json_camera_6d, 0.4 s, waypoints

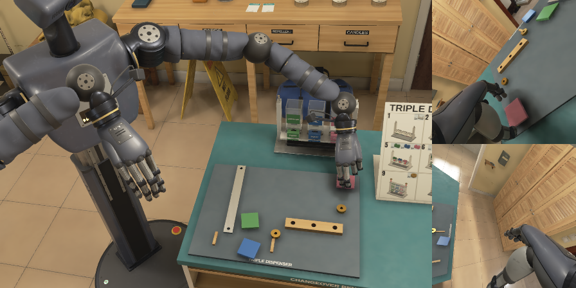R -152 63 937, 12 71 70, 63 49 -60, 96, tips 15 -12 123, 21 106 124, 4 106 125, -13 107 122, -28 104 102. L 403 94 1371, 32 71 62, 23 -70 68, 63, tips 15 -8 124, 23 -86 125, 6 -86 125, -10 -40 66, -22 -39 60. Base. Camera 1123, -12 -71 -70
{"right": {"position": [-0.152, 0.063, 0.937], "rotation": [0.766, -0.511, 0.390, 0.632, 0.487, -0.603], "gripper": 0.096, "thumb": [0.015, -0.012, 0.123], "index": [0.021, 0.106, 0.124], "middle": [0.004, 0.106, 0.125], "ring": [-0.013, 0.107, 0.122], "little": [-0.028, 0.104, 0.102]}, "left": {"position": [0.403, 0.094, 1.371], "rotation": [-0.918, 0.072, 0.390, 0.232, -0.698, 0.677], "gripper": 0.063, "thumb": [0.015, -0.008, 0.124], "index": [0.023, -0.086, 0.125], "middle": [0.006, -0.086, 0.125], "ring": [-0.010, -0.040, 0.066], "little": [-0.022, -0.039, 0.060]}, "base": [0.000, 0.000, 0.000]}

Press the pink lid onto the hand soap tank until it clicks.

{"right": {"position": [-0.152, 0.063, 0.937], "rotation": [0.766, -0.511, 0.390, 0.632, 0.487, -0.603], "gripper": 0.096, "thumb": [0.015, -0.012, 0.123], "index": [0.021, 0.106, 0.124], "middle": [0.004, 0.106, 0.125], "ring": [-0.013, 0.107, 0.122], "little": [-0.028, 0.104, 0.102]}, "left": {"position": [0.404, 0.095, 1.373], "rotation": [-0.916, 0.066, 0.395, 0.241, -0.698, 0.674], "gripper": 0.063, "thumb": [0.015, -0.007, 0.124], "index": [0.023, -0.086, 0.125], "middle": [0.006, -0.085, 0.125], "ring": [-0.010, -0.040, 0.067], "little": [-0.021, -0.039, 0.060]}, "base": [0.000, 0.000, 0.000]}
